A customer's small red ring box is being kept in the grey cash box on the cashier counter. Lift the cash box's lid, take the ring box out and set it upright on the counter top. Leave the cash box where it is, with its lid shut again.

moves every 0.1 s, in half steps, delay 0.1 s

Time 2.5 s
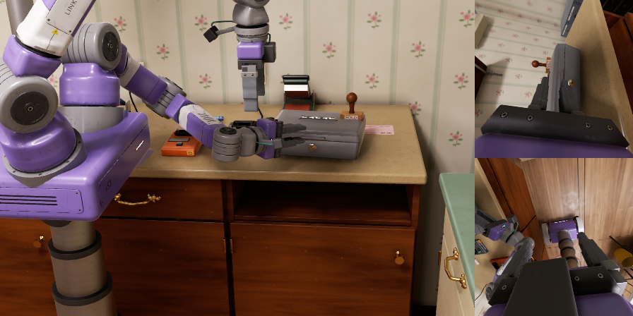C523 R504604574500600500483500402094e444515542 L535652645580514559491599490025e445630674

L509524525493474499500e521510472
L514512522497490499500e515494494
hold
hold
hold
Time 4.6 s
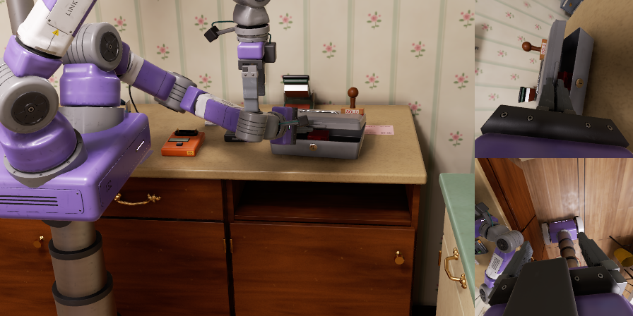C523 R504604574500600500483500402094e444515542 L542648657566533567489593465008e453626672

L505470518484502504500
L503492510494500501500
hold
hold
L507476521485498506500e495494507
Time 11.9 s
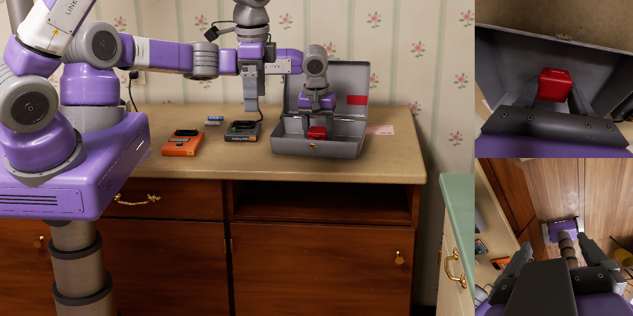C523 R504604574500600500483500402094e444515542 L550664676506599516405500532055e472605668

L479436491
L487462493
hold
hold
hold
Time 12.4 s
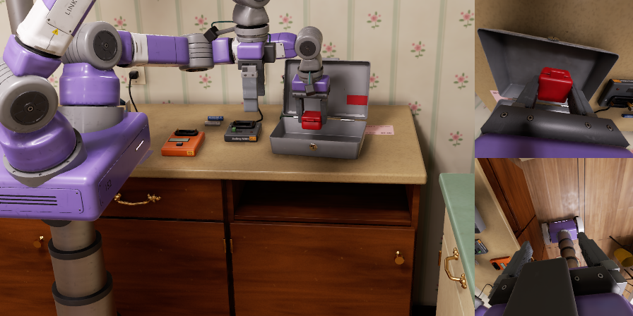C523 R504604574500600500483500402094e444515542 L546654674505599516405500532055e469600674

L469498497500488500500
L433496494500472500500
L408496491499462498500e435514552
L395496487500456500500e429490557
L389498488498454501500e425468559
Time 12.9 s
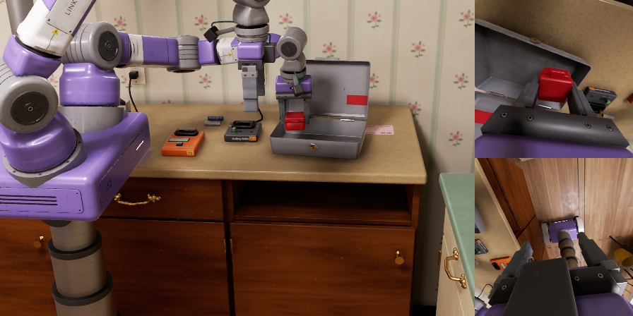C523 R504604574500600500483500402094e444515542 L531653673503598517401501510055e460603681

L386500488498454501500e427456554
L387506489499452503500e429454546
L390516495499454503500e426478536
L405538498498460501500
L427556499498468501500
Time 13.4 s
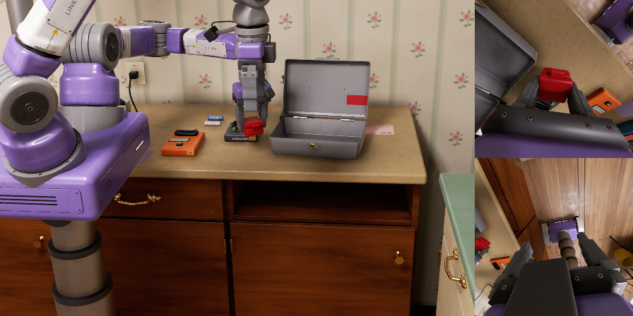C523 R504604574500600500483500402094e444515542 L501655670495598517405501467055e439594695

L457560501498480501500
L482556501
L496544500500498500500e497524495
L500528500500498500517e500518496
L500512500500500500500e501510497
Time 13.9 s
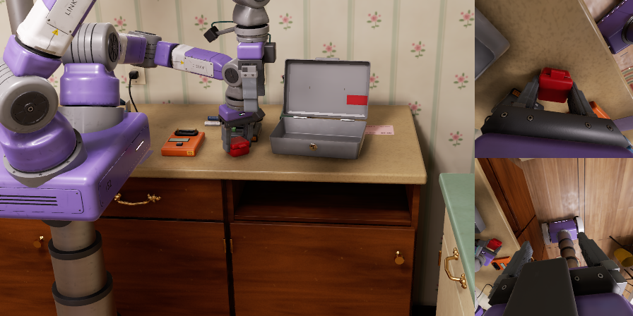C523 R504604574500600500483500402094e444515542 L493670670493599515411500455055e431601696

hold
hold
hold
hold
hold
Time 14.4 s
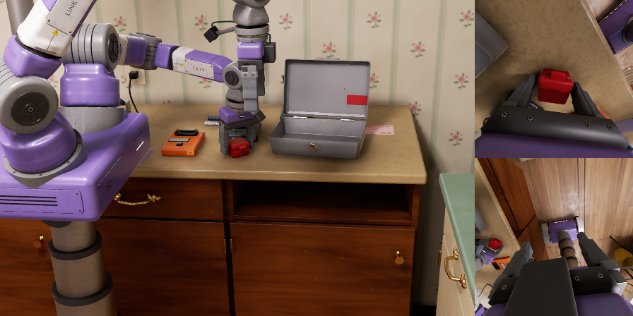C523 R504604574500600500483500402094e444515542 L493670670493599515410500455072e431603695

L500500500
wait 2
L504464498
L511426499501498497495e504468507
L534416516499490489500
L559422536497480479490
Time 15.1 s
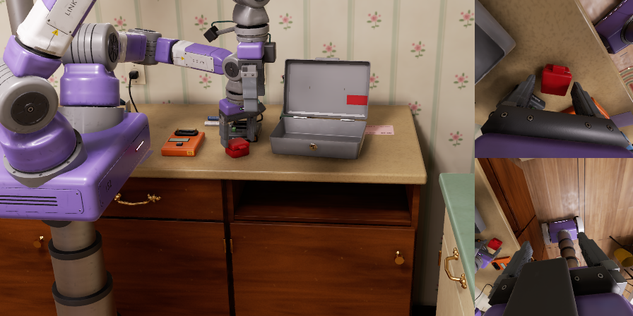C523 R504604574500600500483500402094e444515542 L494662670494599516411501455072e431599696

L577428549496476472500
L585434554494474469484e507486501
L585434556496474468500e511492499
L584436557496474468495e517486498
L585436556496472468500e520486496
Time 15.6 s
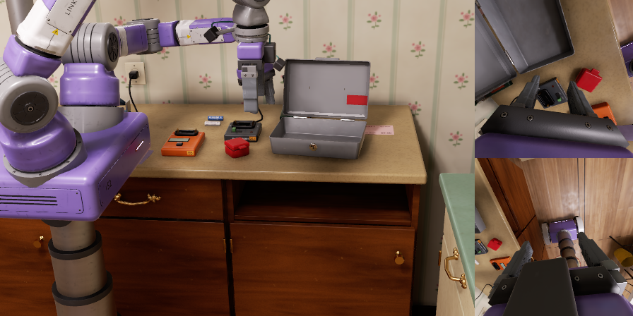C523 R504604574500600500483500402094e444515542 L514642683516598513426520436056e433592697

L586436557496472468494e526492493
L586436560498474467500
L585436558498474467495
L586436557498472467500
L584444557497474470500
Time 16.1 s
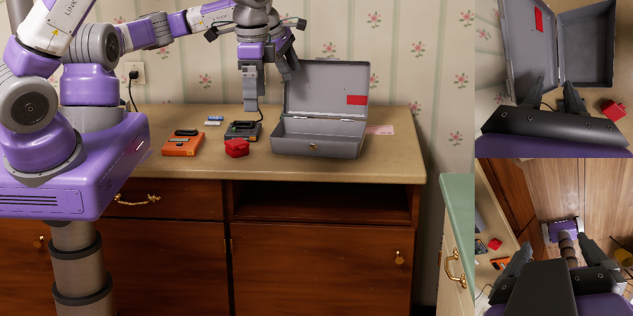C523 R504604574500600500483500402094e444515542 L535626698538591516450534420040e441588695

L569474546499482478500
L550504532499490487500
L527512515
L509506504
L500500500502500499500
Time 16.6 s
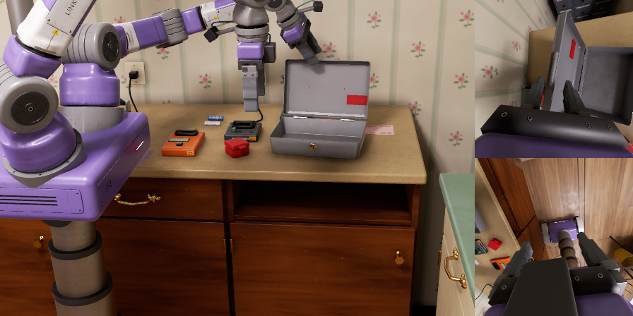C523 R504604574500600500483500402094e444515542 L553618710553582521473540412040e450587691

hold
L500502500
hold
hold
L515520503e515516490
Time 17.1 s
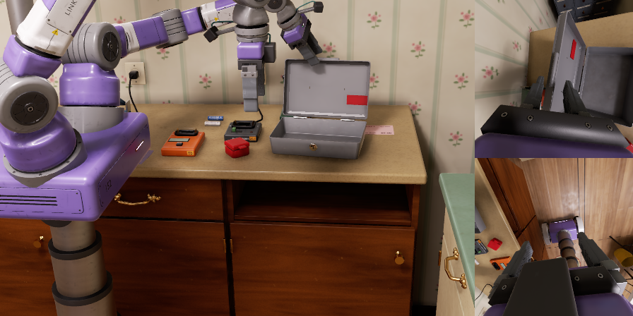C523 R504604574500600500483500402094e444515542 L554618710553582522473541413040e450587691

L527538503
L521532484506500499500
L501512456514500497500
L484500422519500494497
L475500402524500494500e478514510
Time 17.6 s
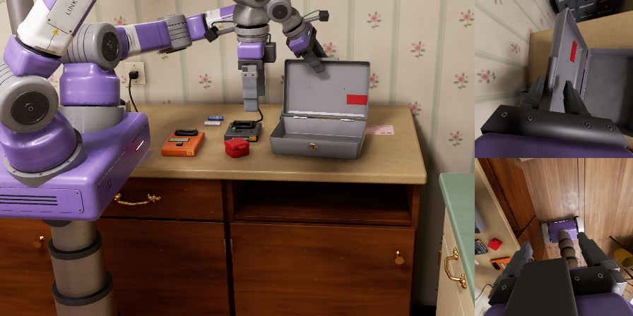C523 R504604574500600500483500402094e444515542 L557623707554580527474546415041e452590689

L473508396526500493500e489518504
L472518399527500492500e496524497
L469534407531500490500
L471544411533500489500
L474556416532500492500
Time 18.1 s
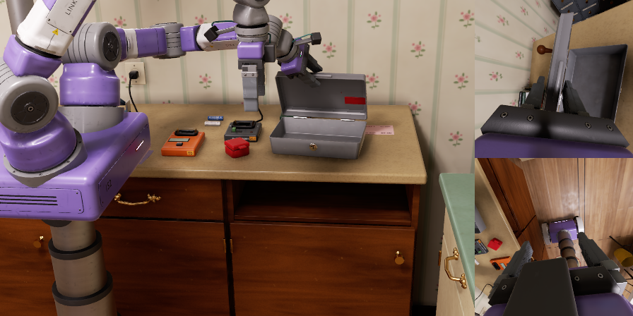C523 R504604574500600500483500402094e444515542 L551625683559567545478567429038e450596690

L479564425529500491500e530548467
L481568437527500492500
L483566448527500492500
L489556463527500492500
L493546474527500492500
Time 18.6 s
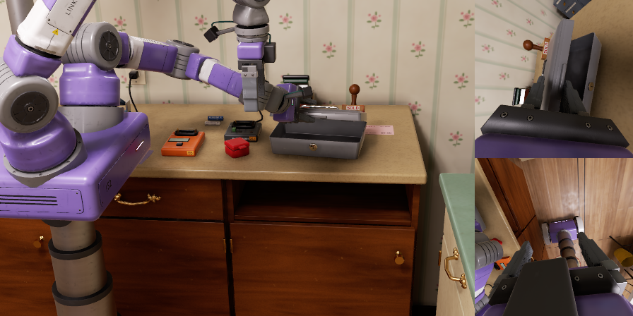C523 R504604574500600500483500402094e444515542 L544644661565543562486588454038e458608681

L495536487521500493500
L496530493516500496500
L498524496511500496500
L498522496510500497500
L500512500
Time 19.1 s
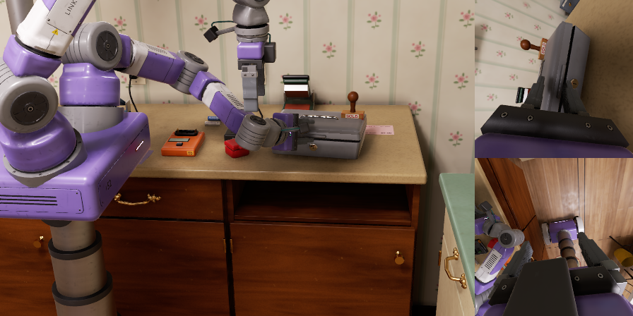C523 R504604574500600500483500402094e444515542 L543654657567527569491595471038e462614674

hold
hold
L477490479500504500512
L455474456500510500540e488500511
L442456449500522500500
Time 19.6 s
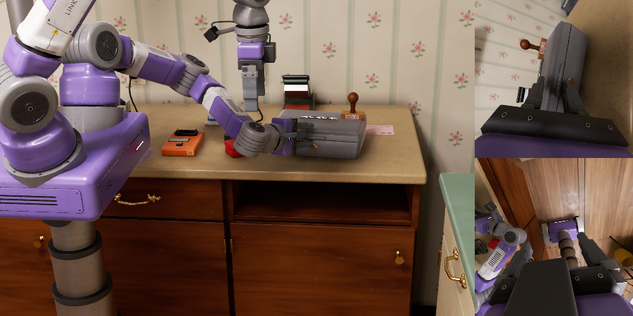C523 R504604574500600500483500402094e444515542 L541655655568525569492596474038e462615673

L438444450500532500540
L446448456500532500537
L458458466500524500500
L478478480500514500500
L494492494
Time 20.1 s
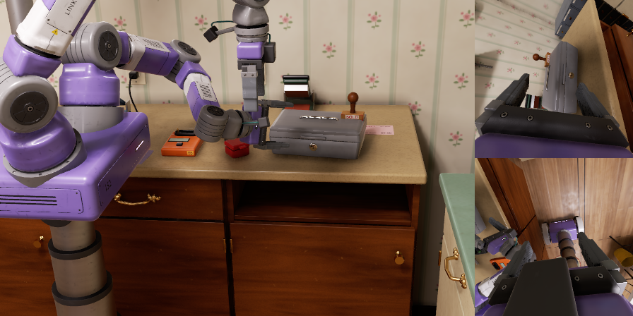C523 R504604574500600500483500402094e444515542 L526642642583525550485596476094e456607682

hold
hold
hold
hold
hold
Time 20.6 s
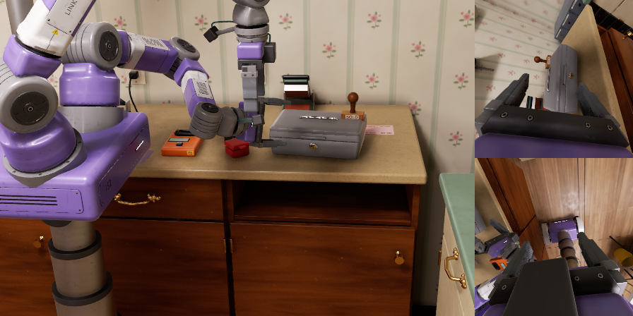C523 R504604574500600500483500402094e444515542 L525641641584525548485596477094e456606683

hold
hold
hold
hold
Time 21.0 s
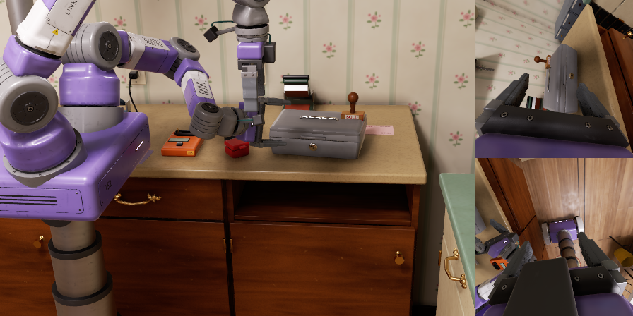C523 R504604574500600500483500402094e444515542 L525641641584525548485596477094e456607682

hold
hold
hold
hold
hold
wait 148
done
